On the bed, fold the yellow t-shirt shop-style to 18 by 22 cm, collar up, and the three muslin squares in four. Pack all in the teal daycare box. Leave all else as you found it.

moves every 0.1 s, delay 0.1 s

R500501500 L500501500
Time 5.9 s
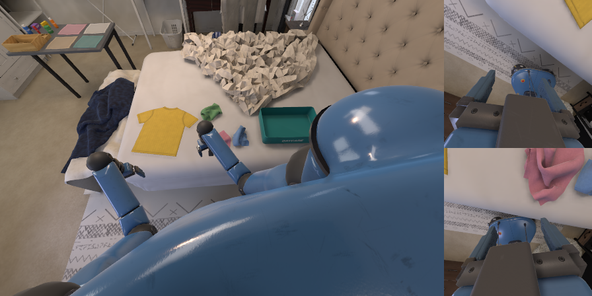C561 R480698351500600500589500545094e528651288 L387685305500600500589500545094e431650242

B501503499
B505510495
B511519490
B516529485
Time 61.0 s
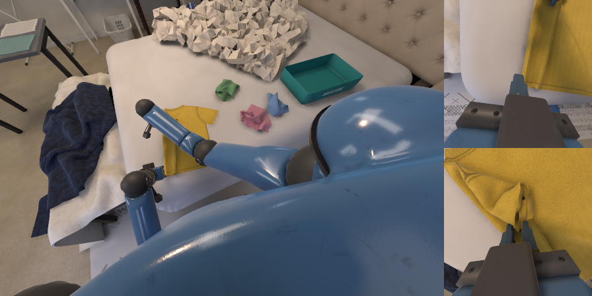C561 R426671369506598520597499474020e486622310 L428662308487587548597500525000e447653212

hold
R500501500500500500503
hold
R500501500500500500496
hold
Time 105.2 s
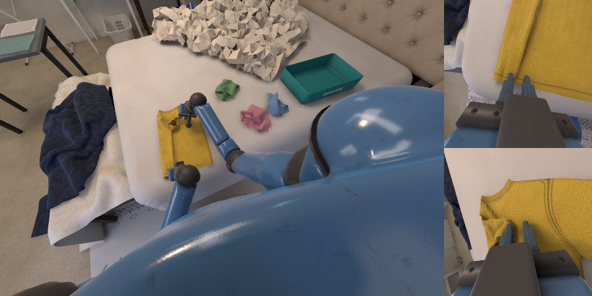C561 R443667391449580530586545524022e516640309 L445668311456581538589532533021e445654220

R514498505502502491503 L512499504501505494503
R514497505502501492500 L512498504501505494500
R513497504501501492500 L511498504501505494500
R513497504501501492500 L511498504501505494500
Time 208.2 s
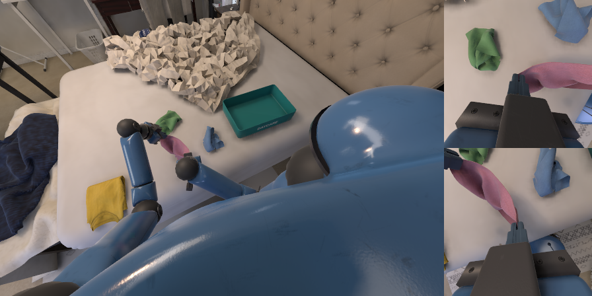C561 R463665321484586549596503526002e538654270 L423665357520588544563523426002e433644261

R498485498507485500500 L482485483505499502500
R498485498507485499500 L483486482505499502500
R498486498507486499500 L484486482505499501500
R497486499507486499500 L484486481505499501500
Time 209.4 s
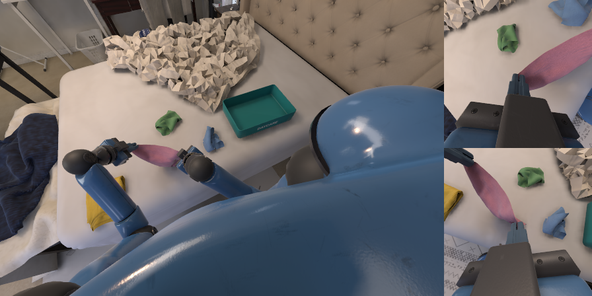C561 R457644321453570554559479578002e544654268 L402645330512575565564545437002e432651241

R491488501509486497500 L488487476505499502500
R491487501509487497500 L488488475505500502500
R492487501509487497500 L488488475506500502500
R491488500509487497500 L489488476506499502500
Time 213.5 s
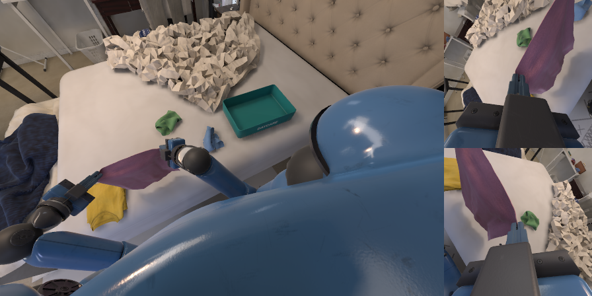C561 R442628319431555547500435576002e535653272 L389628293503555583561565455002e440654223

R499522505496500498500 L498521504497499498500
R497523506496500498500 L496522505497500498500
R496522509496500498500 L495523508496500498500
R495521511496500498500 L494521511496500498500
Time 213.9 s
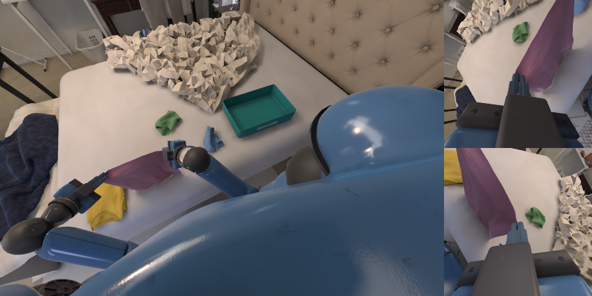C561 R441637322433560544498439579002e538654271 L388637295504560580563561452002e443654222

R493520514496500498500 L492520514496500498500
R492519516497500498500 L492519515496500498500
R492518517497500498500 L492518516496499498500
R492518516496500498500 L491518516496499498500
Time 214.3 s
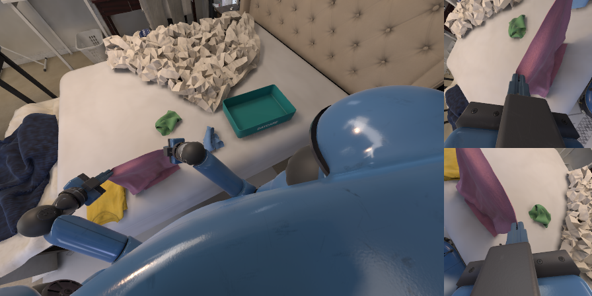C561 R438646328435564541496444583002e536653272 L385646301506564576565556448002e440654224

R492518516496500498500 L492518516496500498500
R492518515496500497500 L492518516496500498500
R492517516495500497500 L491518515496500498500
R492518516495500498500 L491517516496500498500
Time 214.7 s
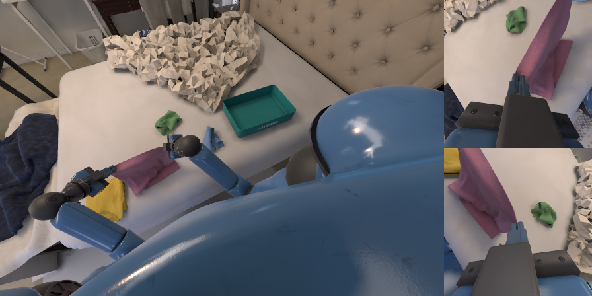C561 R434653335437569536494449586002e531653276 L381654309508569572567550445002e436653227

R491518516496500498500 L492517516495500498500
R492517516496500498500 L492517516495500498500
R492517516496500498500 L491517516496500498500
R492517516496500498500 L492518516496500498500
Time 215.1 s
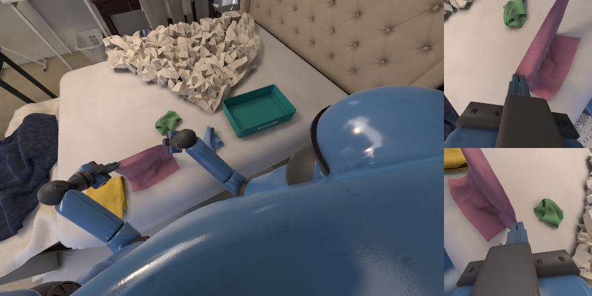C561 R431661343439573531493456589002e526652280 L377661316511573567568544441002e430652232

R492517516496500497500 L492517515496499498500
R492517516496500498500 L492517515496499498500
R492517516496500498500 L491517516496500498500
R492517515496500498500 L491517516496500498500
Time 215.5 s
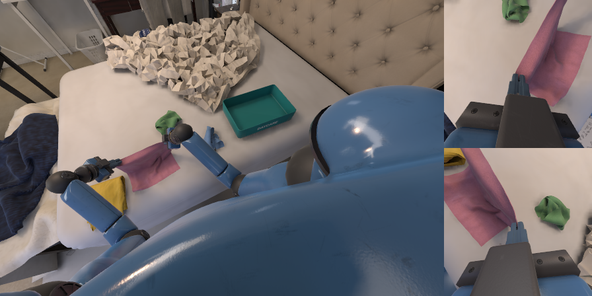C561 R427668350442577527491461592002e521650286 L374668323513577563570538439002e426650237

R493516515496500498500 L493516514496500499500
R494514513497500498500 L494514512496500499500
R495510509498500499500 L495510509
R497507506498500499500 L497507506499500499500
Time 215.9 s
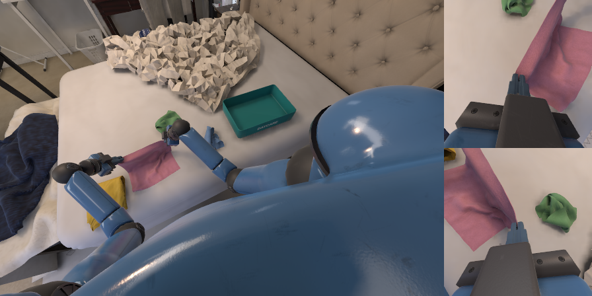C561 R424674356444580523490467594002e516647291 L371674329515580558571533437002e421648243

hold
hold
hold
hold
hold
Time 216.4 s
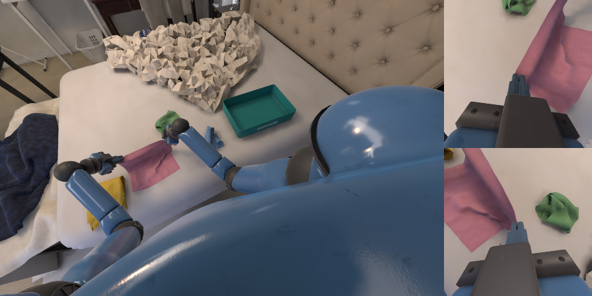C561 R423675357445580521490468594002e515646293 L370675330515580558571532437002e419647244

hold
R500501499
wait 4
R501501498 L501501497
R502501495501500501500 L502501494
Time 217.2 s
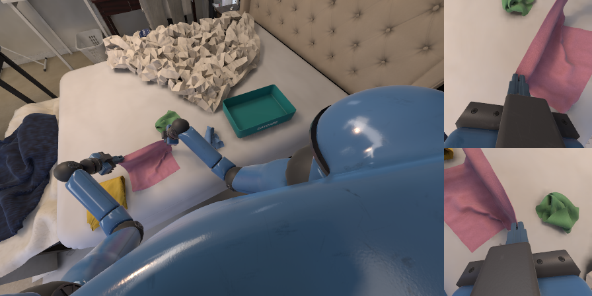C561 R423675357445580521490468594002e515646293 L370675330515580558571532437002e419647244

R504501490502500501500 L504501489502500501500
R506501486502500501500 L506501485503500502500
R507502484503500501500 L507501483
R507502483503500502500 L507502482502500501500
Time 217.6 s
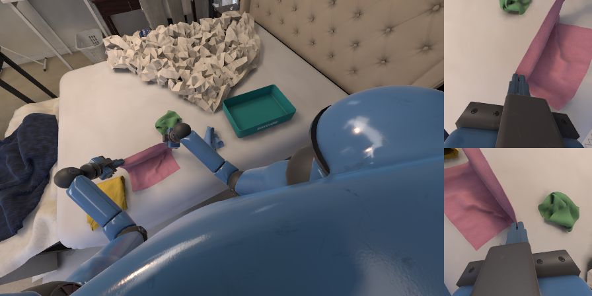C561 R425675352443579524491465593002e518648289 L372675324514579560570535438002e423649240

R507502483502500502500 L507503482503500502500
R507503484502500501500 L507503482503500502500
R506505484502500501500 L506505482502500501500
R506508484502500501500 L506507483502500501500
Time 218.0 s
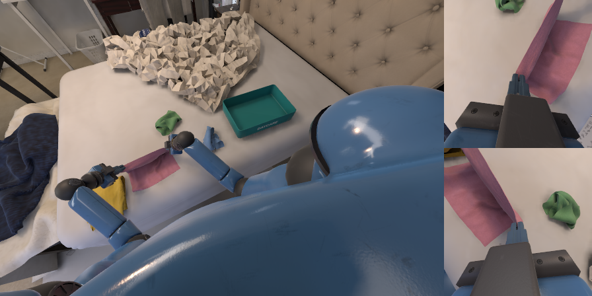C561 R428676345442577527491461592002e524651283 L375676316512577563569539439002e429651233

R506510484502500501500 L506510483502500501500
R506512485502500501500 L506513483502500501500
R506514486502500501500 L506515484502500501500
R506516486502500501500 L505515485502500501500
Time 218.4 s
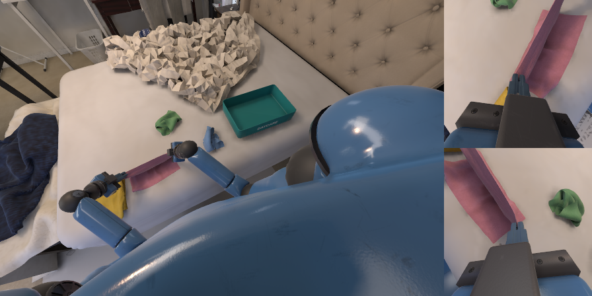C561 R431680338441575529492458591002e530653277 L378681309511575565569542441002e436653228

R505516487502500501500 L504516485502500501500
R505516488502500501500 L505516486502500501500
R505516489502500501500 L505516487502500501500
R505516489502500501500 L504517488502500501500
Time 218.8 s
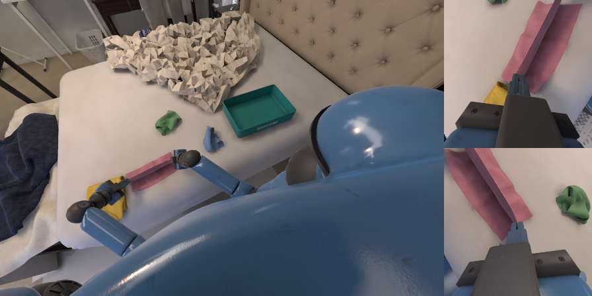C561 R433687332439573532493456589002e536653273 L380687303510573568568544442002e442654223

R505517490503500501500 L503518489502500502500
R504518491503500502500 L503518490502500502500
R504518492 L503517491502500501500
R503516493502500501500 L503516492502500501500
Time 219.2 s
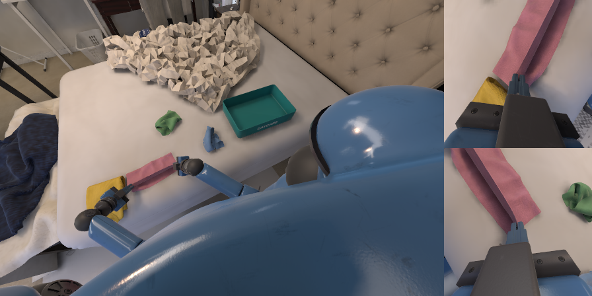C561 R435694328438570534494452587002e541654270 L382694298509571570567548443002e447654220

R502513495 L502512495
R502508498 L500508497
R501504499501500500500 L500505498500499501500
hold
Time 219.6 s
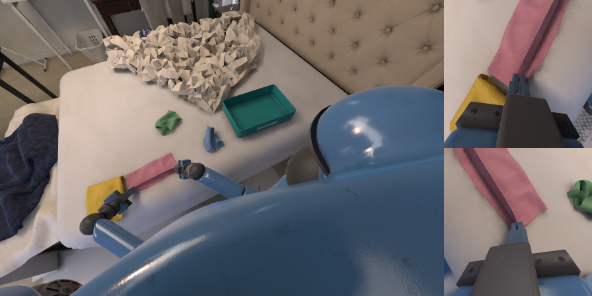C561 R436698326437569535494450587002e543654268 L382699296508570571567549444002e449654219

L500501500500500500500
hold
hold
R501502499501501501500 L500501499499499502500
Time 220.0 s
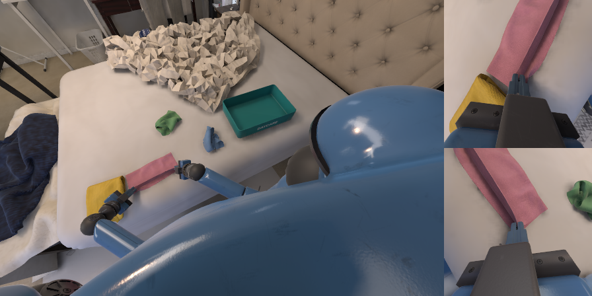C561 R435698326437569536494450586002e543654268 L383699296508569571567549444002e449654219

R501502498502501501510 L500501498497498503507
R502502498499500499508 L501501497494497502500
R502501498496500498511 L501501497491498500510
R502501497493500496500 L501502496490498499500
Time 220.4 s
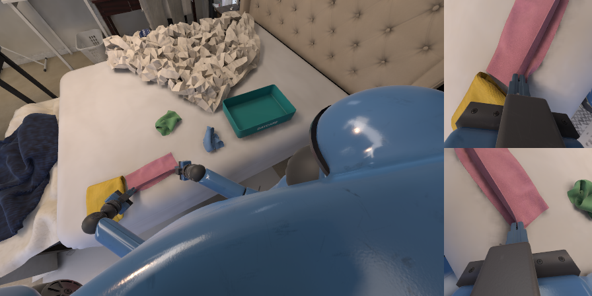C561 R436698325437569536495451587002e544654268 L383699295504574567567547443002e451654218

R503502494490499495506 L503502493490499498511
R505502490490499495500 L505503490490499498500
R506502487491500495506 L506504488490499498500
R506502487492502496500 L508502487491498498500
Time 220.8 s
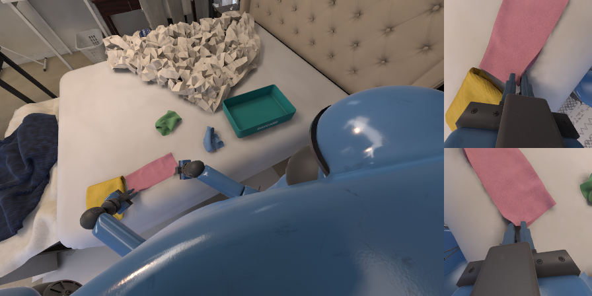C561 R438699322442578525491463592015e542654269 L384699292505583555569537438013e450654218

R506501487493505498503 L507500488492497498504
R506499488494509500500 L506498488493495498500
R505497489493511501500 L505497489494494497500
R504496493493511501500 L504496493496494496500
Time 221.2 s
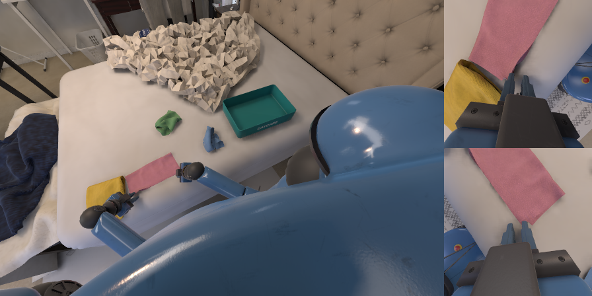C561 R440698316446581522500473596018e544654268 L387699286505589545574527439017e452653217

R502496497494511500500 L503495496497494496503
R501496500494510499500 L502496498499493496500
R501496502495509499503 L502496500500493496500
R502496503495509499500 L502496500500494495500
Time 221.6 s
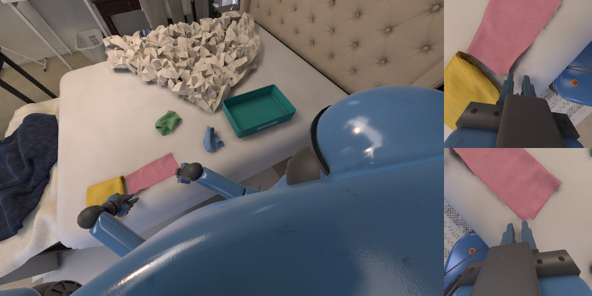C561 R442696315450584523515483597018e544654268 L388696284506590543582520446020e452653217

R502496503495509499504 L502496500500493495500
R503495504495509499500 L502496501500493496500
R504495505495509499505 L502496501500493496503
R505496506495509499500 L502496501501492496500
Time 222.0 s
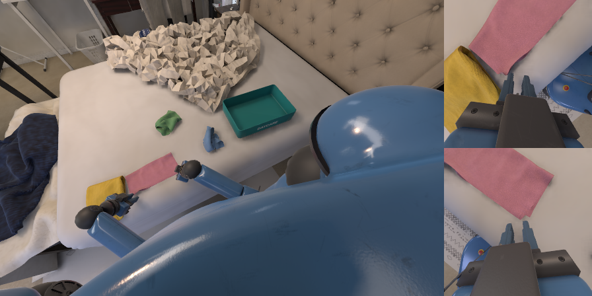C561 R443693317454586523529490595023e542654269 L389694285507590543588515455020e452653217

R506497507496509499500 L503496502502492496504
R507496508496509498500 L503496503502492496500
R507495509496508498500 L503496503501491496504
R507495510496508498503 L504496503502491496500
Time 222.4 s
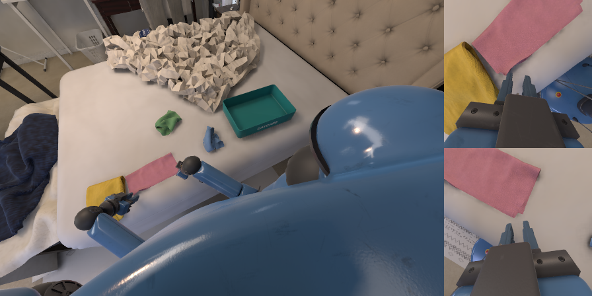C561 R446691320459588523541495591023e540654270 L390692286507588546594510467025e453653216

R509496510496508498500 L504496504503491496500
R510496512496508497500 L505496505503490496500
R510496513497507497500 L506496505503490496500
R511495514497507497500 L506495506503490497503
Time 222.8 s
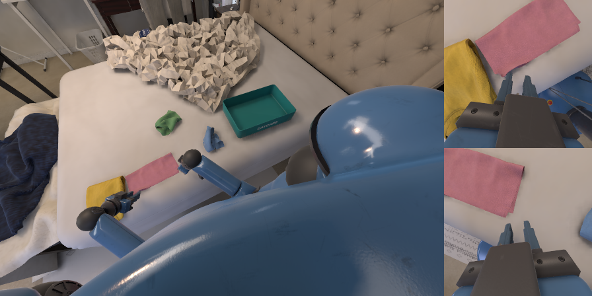C561 R450689325465591522552499586026e538654272 L393689288505586550598505481025e455653215

R512495515497507497500 L505495507504489497500
R512496515498506497503 L506497507504490497500
R510496513498505498500 L506497506504491498500
R508497510498504498500 L505498505503493499500
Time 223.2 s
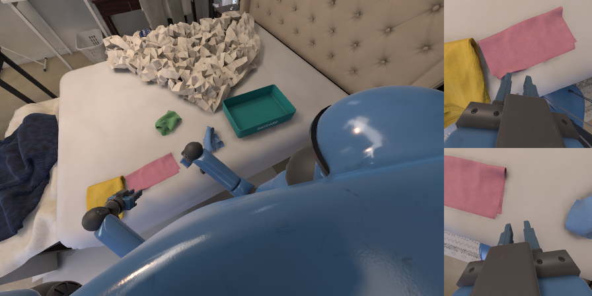C561 R455686331471593521560500580026e535653274 L395687290501583556600501497028e458652212

R505499506 L503499503502495499500
R502501503
hold
R500501500
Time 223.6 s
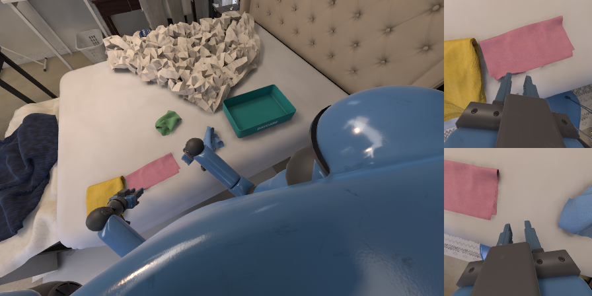C561 R457685334473594521562501579029e534653275 L396686291498582558600500503028e460652210

hold
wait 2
R501501500 L503501503499499500500
R502500500 L506501507498498500500
R505499501500501500500 L510501512497497499500
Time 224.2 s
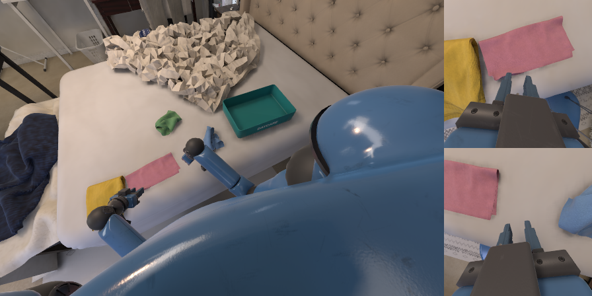C561 R457685334473594521562500579029e534653275 L397686292498582557600500504028e460652209

R507498502 L514501516496496499500
R508498503501501500500 L517502520495495499500
R509497503501502501500 L518502522495495499503
R510496503501502501500 L519502522494494499500
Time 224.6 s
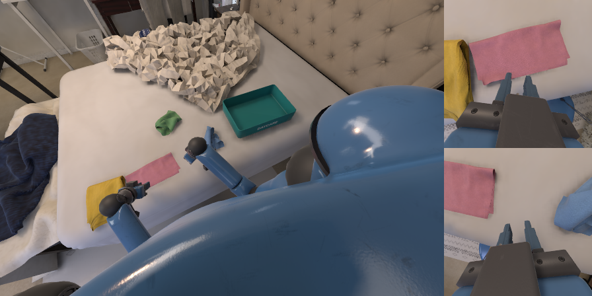C561 R460684334473594522563500578029e535653274 L403687300495586551599499511028e456652208

R511496503501502500500 L519502522494494499500
R512497503501503500500 L518502522495494499500
R512497503500503501500 L518503522495494499500
R512496503501503501500 L519503522494495499500
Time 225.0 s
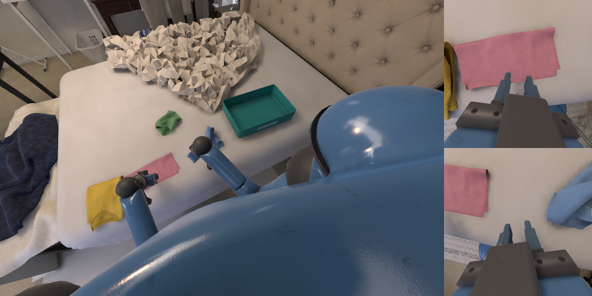C561 R465682336473593524566500575029e538654272 L412687310492590543598500520031e449653213

R512496504501504501500 L518503522494495499500
R513495504501505501500 L519503523494493499500
R514494504501506501500 L521504525494493499500
R515493504501507501500 L521505527494493499500
